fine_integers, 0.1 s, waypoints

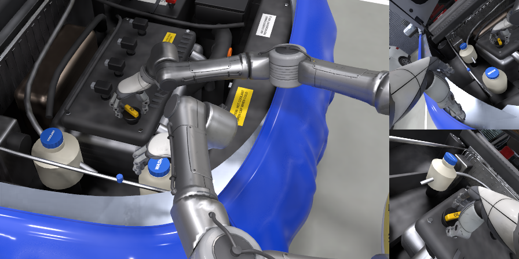R 869 -290 858, 0 0 -100, 94 34 0, 53, tips 13 17 134, 24 87 136, 5 86 136, -11 79 131. L 643 24 1065, 0 0 -100, -100 0 0, 104, tips 9 10 133, 25 -112 135, 6 -113 135, -11 -113 131. Camera 399 683 2029, 17 -63 -76, -96 -28 1
86855,-28980,85810,18034,25685,-12,5335,1302,1682,13426,2415,8661,13559,533,8613,13559,-1121,7904,13139,64320,2378,106497,22221,-22199,-54,10370,877,991,13309,2492,-11247,13484,648,-11255,13532,-1139,-11318,13131

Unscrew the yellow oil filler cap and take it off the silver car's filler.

86848,-28993,85810,24179,20087,-14,6295,1198,1058,13327,2424,9343,13563,561,9421,13564,-1122,8955,13141,64277,2364,106511,22222,-22199,-29,10370,877,991,13309,2492,-11247,13485,648,-11255,13532,-1139,-11317,13131
